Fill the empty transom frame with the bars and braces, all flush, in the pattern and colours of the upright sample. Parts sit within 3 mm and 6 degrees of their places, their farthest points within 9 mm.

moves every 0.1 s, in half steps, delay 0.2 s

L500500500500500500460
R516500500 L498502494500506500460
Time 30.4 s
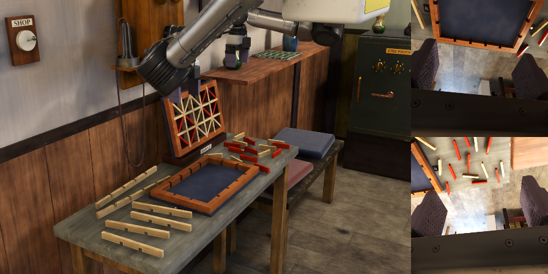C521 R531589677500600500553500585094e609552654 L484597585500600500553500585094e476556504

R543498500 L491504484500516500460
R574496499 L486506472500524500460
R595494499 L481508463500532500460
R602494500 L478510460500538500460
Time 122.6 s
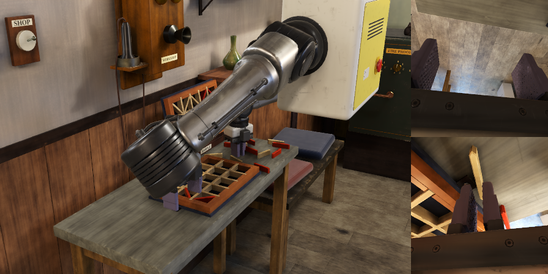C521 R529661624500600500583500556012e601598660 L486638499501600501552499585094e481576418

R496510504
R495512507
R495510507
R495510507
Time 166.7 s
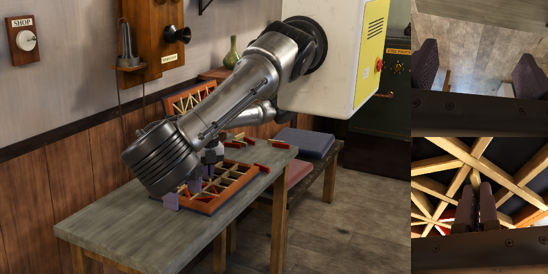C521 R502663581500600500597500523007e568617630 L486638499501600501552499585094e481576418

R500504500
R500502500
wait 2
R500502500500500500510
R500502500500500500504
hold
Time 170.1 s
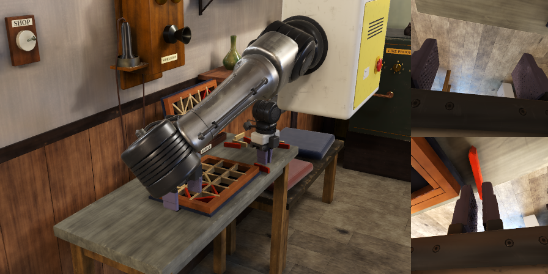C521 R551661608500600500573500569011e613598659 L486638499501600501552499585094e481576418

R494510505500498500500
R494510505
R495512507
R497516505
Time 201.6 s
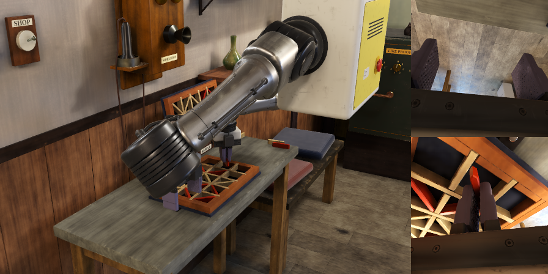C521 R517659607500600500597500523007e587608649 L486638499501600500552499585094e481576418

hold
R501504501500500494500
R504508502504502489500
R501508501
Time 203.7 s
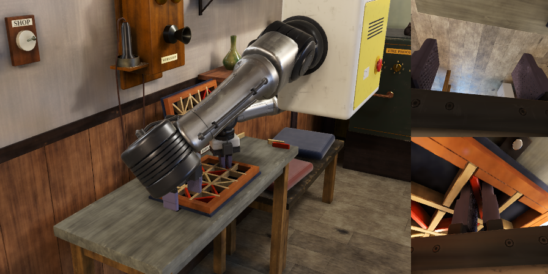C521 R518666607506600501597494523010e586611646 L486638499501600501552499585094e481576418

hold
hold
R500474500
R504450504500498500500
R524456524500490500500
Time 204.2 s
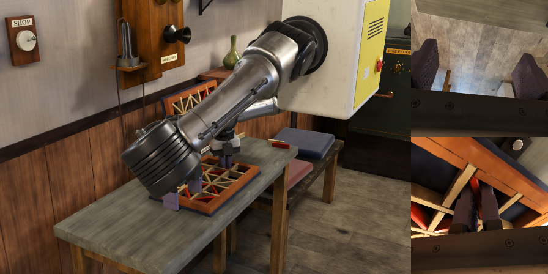C521 R518666607506600501597494523010e586611646 L486638499501600501552499585094e481576418

R548478545500478500500e550464544
R570492564499470501500e573452553
R581498573500466503500e587446553
R583500576500466503500
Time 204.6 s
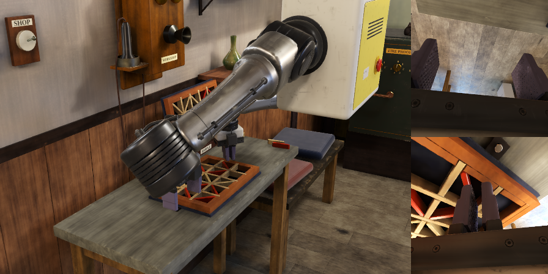C521 R522658611505600502595494531010e591606652 L485638499501600501552499585094e481576418

R582500574499466501500
R582500574499464501500
R582502574499464501500
R582500574499466501500
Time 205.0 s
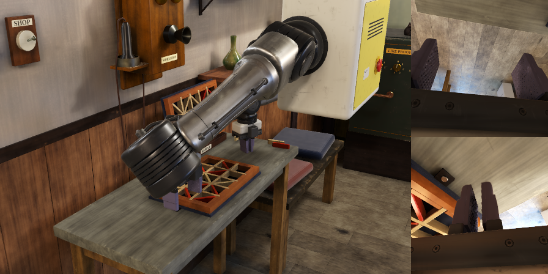C521 R540658627503600502585496553010e610594662 L486638499501600501552499585094e481576418

R582500574499466501500
R582500574499464501500
R581502573499464501500
R575504570499468501500
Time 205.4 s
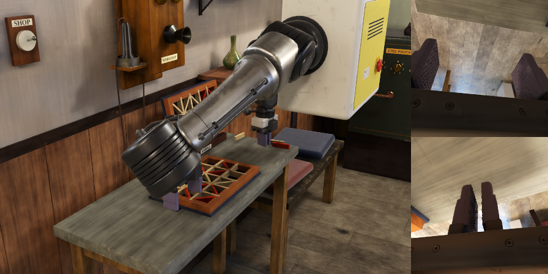C521 R557658643501600502568498573010e628578666 L486638499501600501552499585094e481576418

R567508561497472500500
R550514544499478499500
R530518527500484500500
R512512511
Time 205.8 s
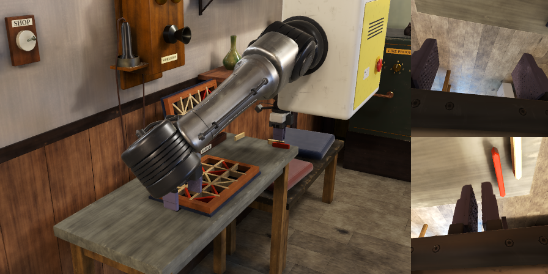C521 R574659658500600500549500587010e639565667 L486638499501600501552499585094e481576418

R503504503
hold
hold
R496504501500500500503
R493508504
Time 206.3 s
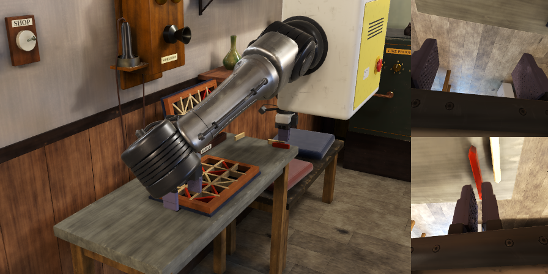C521 R578661661500600500542500591010e641563666 L486638499501600501552499585094e481576418

R493510504
R493510504
R493512504
R493512504
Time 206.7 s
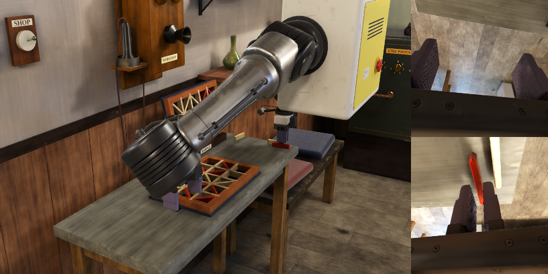C521 R576663662500600500542500591013e640565667 L486638499501600501552499585094e481576418

R494518502
R499524501
R500518500
R500506500
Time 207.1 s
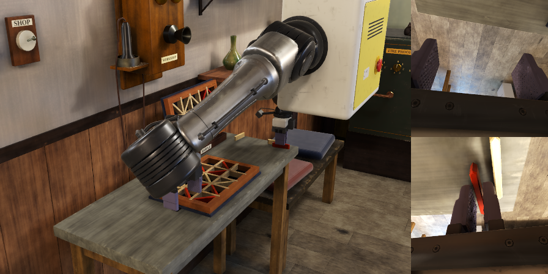C521 R575666663500600500542500591013e638567667 L486638499501600501552499585094e481576418

R500500500
hold
R500500500500498500487
hold
R500500500500500500500
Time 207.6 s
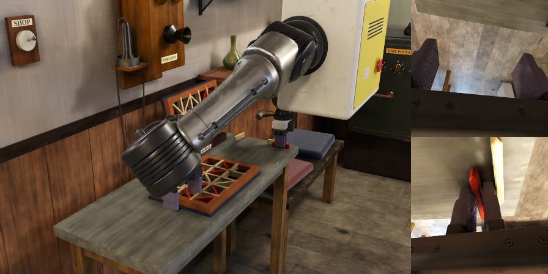C521 R575668663500600500542500591013e638569666 L486638499501600501552499585094e481576418

hold
hold
hold
hold
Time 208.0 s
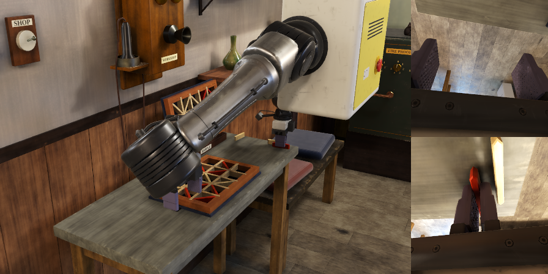C521 R575668663500600500542500591007e638569666 L486638499501600501552499585094e481576418

hold
R500470500
R497442497
R477442486500494500500
R454460469500486500500
R428478449500480500500e457530509
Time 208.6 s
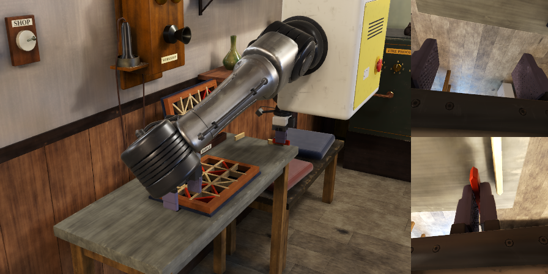C521 R575662662500600500542500591007e639565667 L486638499501600501552499585094e481576418

R416492441500476500500
R409498439500476500500
R410500438500476500500
R412500439500476500500
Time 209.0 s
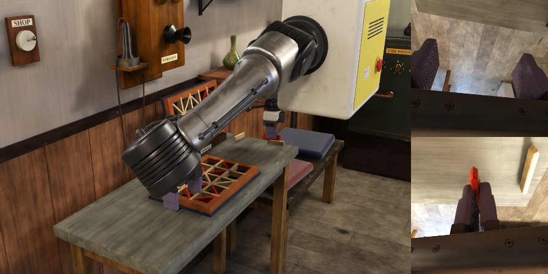C521 R561656653500600500529500596007e632570668 L486638499501600500552499585094e481576418

R412500439500478500500
R412500439500478500500
R410500438500476500500
R410500438500476500500
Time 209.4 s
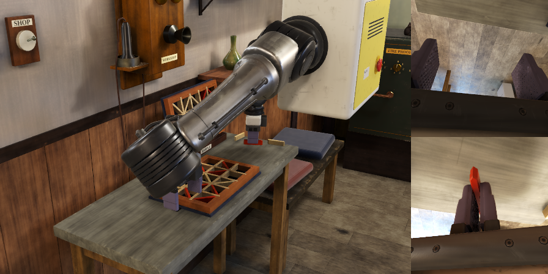C521 R542656640500600500512500599007e615583667 L486638499501600500552499585094e481576418

R410500438500478500500
R412502439500476500500e404526473
R413502441499476501500e404520470
R424508447499480501500
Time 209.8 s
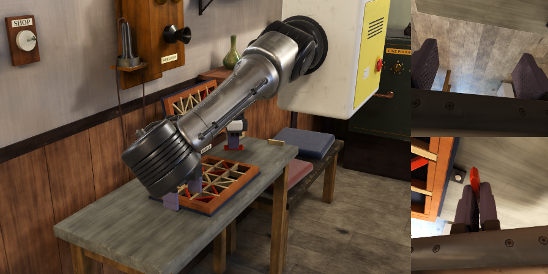C521 R523656627501600500495500600007e595593662 L486638499501600500552499585094e481576418

R440514457500484500500
R463516474501488501500
R481514488
R495510497500498500500
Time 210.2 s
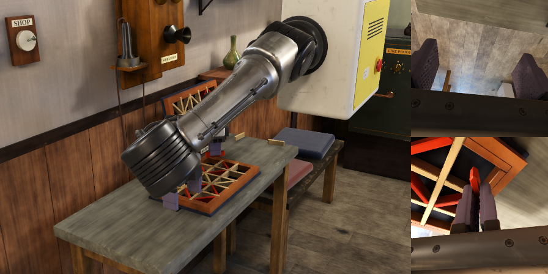C521 R507658616501600500480500598007e577597655 L485638499501600500552499585094e481576418

R500504500
hold
hold
R501504501
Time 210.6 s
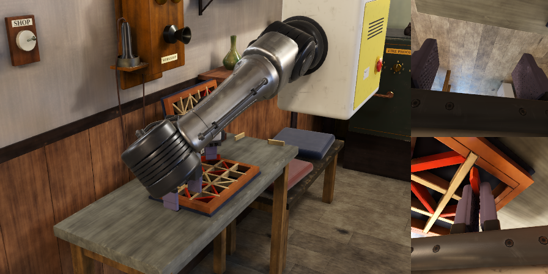C521 R504660614500600500477500597007e574598653 L486638499501600501552499585094e481576418

R501508501
R501510501
R500510500
R500518500
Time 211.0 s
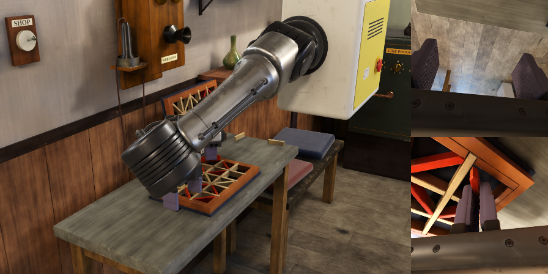C521 R505661614500600500477500597007e575599653 L486638499501600501552499585094e481576418

R500526500
R503528500
R504524499
R503514500
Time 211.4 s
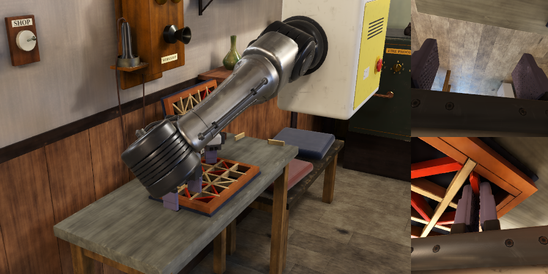C521 R505664614500600500477500597007e575600652 L486638499501600501552499585094e481576418

R500504500
R500502500
hold
hold
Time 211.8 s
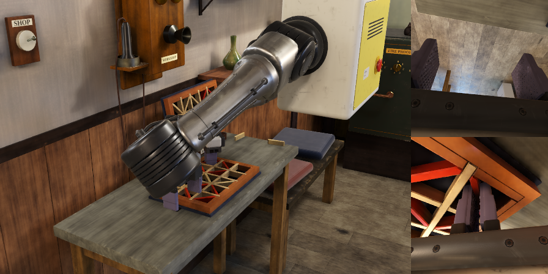C521 R505666614500600500477500597007e575601652 L486638499501600501552499585094e481576418

R500502500500500500510
R500502500500500500504
hold
hold
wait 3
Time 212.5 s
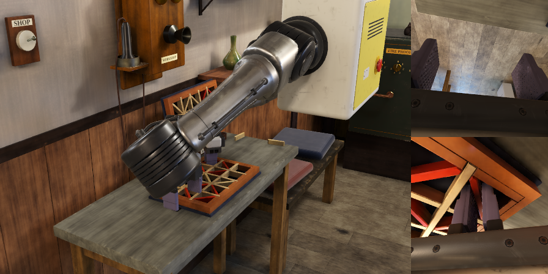C521 R505666614500600500477500597011e575601652 L486638499501600501552499585094e481576418

hold
R500474500
R501450501500502500500
R502452509499512501500
R506472519497524503500
R511486528497532505500
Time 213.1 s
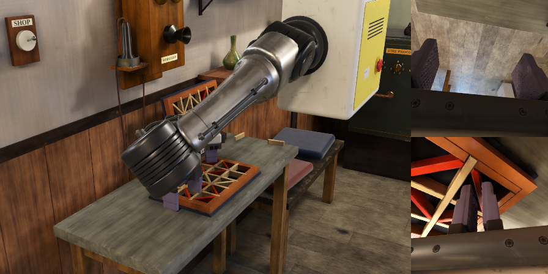C521 R505661614500600500477500597011e575599653 L486638499501600501552499585094e481576418

R515492532495536507500
R515494538495538507500
R513496539498538507500e536490516
R513496539498538507500e535490515
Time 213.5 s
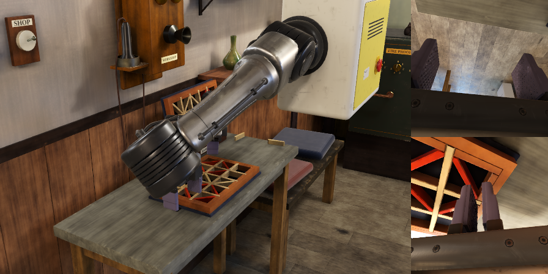C521 R507657620496600498499502600011e581598656 L486638499501600501552499585094e481576418

R513498539498538507500
R516500539498538507500
R515500538499538508500
R513500539499538508500
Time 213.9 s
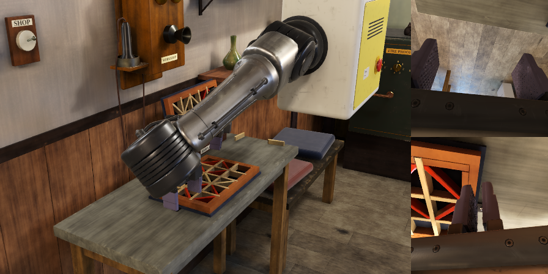C521 R510656628490600498527504596011e589596659 L486638499501600501552499585094e481576418

R515500541501538507500
R516500539501538507500
R516500539501538507500
R515500541501538507500
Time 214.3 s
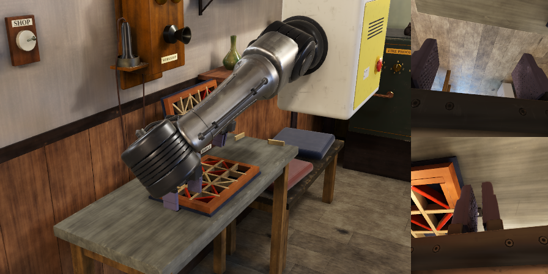C521 R513656636485599501552507585011e596596660 L486638499501600501552499585094e481576418

R515500541504538507500
R515500541504538507500
R515500541504538507500
R516500542502538506500
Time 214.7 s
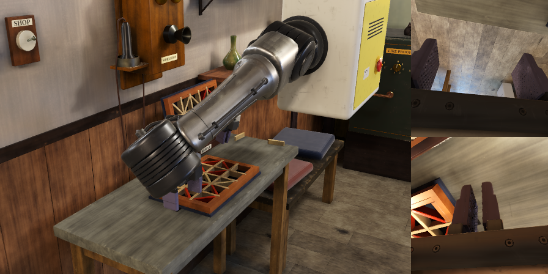C521 R516656645481598508574509567011e603596661 L486638499501600501552499585094e481576418

R516500542504538504500
R516500542505538506500e515494502
R516500539505538506500
R517500541507538505500
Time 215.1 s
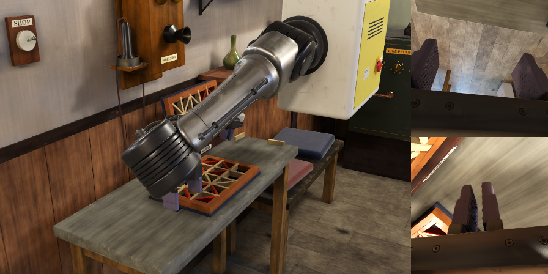C521 R519656654480597516589512544011e608596661 L486638499501600501552499585094e481576418

R517500541507538505500
R516498539507538505500
R517498541505538503500
R517500541505538503500
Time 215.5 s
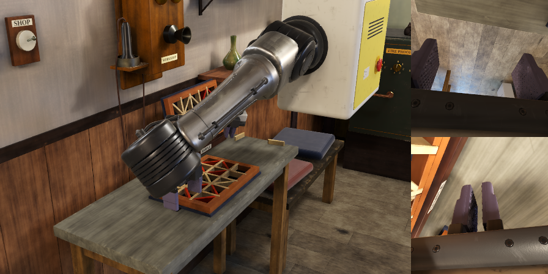C521 R523656663482595526597514518011e611595661 L486638499501600501552499585094e481576418

R517500541507538502500
R517500541507538502500
R517500541508538503500
R519500539508538501500e497500500
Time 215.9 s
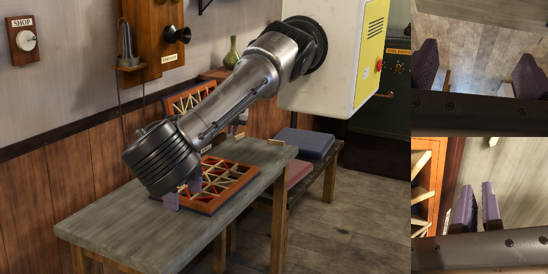C521 R527655671488593534598516490011e612596660 L486638499501600501552499585094e481576418

R519502539508538501500
R517504541508538501500
R519506539507536499500
R518508535507534499500
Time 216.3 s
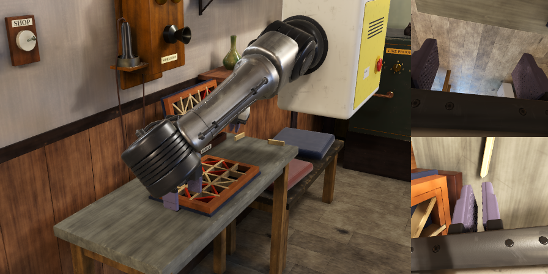C521 R531656680498591542592519464011e611596660 L486638499501600501552499585094e481576418

R515512529507532499500
R510514518504524499500
R505512509501516499500
R503506503501508499500
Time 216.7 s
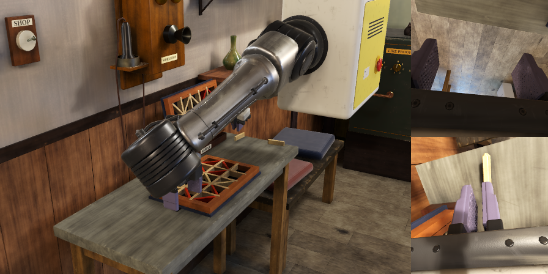C521 R534657688510589545580521443011e609599658 L486638499501600501552499585094e481576418

hold
R500500500
hold
R500500500500500500513
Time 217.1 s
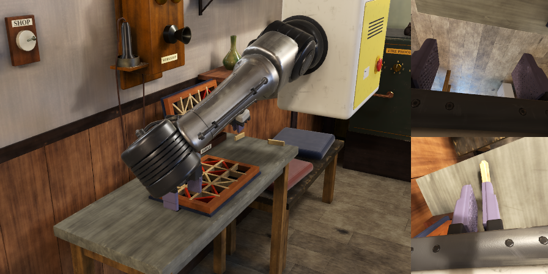C521 R535659689514588545575521437011e608600658 L486638499501600501552499585094e481576418

R504504504
R509508508
R512510511
R511512509
R509512508
